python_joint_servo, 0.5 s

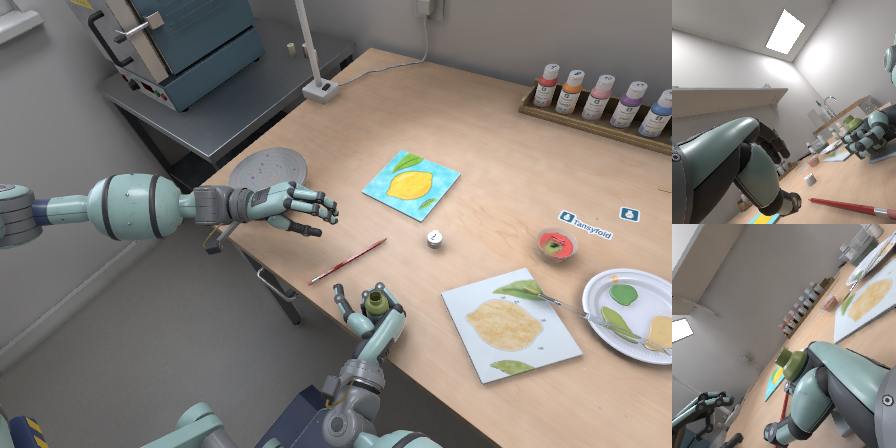R joints 45 28 -102 105 123 64 18, 482 52 809, 46 89 -2, 89 -46 -1, 12, tips 15 8 124, 20 34 73, 6 34 72, -9 30 67. L joints 34 62 -64 101 14 26 43, 521 168 841, 43 -66 -61, -33 52 -79, 48, tips 15 -15 124, 24 -78 125, 6 -78 125, -10 -40 66. Torso joints 358. Camera 296 -185 1354, 36 51 -78, 65 -74 -18
right.servo_j([0.794, 0.495, -1.777, 1.829, 2.154, 1.122, 0.319])
right.gripper.move(0.012)
right.move_thumb(0.015, 0.008, 0.124)
right.move_index(0.020, 0.034, 0.073)
right.move_middle(0.006, 0.034, 0.072)
right.move_ring(-0.009, 0.030, 0.067)
left.servo_j([0.596, 1.078, -1.114, 1.765, 0.241, 0.453, 0.748])
left.gripper.move(0.048)
left.move_thumb(0.015, -0.015, 0.124)
left.move_index(0.024, -0.078, 0.125)
left.move_middle(0.006, -0.078, 0.125)
left.move_ring(-0.010, -0.040, 0.066)
torso.move(0.358)

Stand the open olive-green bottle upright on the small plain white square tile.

right.servo_j([0.783, 0.490, -1.779, 1.806, 2.135, 1.118, 0.334])
right.gripper.move(0.014)
right.move_thumb(0.015, 0.007, 0.124)
right.move_index(0.020, 0.037, 0.067)
right.move_middle(0.007, 0.036, 0.068)
right.move_ring(-0.009, 0.034, 0.061)
left.servo_j([0.597, 1.078, -1.115, 1.763, 0.241, 0.454, 0.749])
left.gripper.move(0.049)
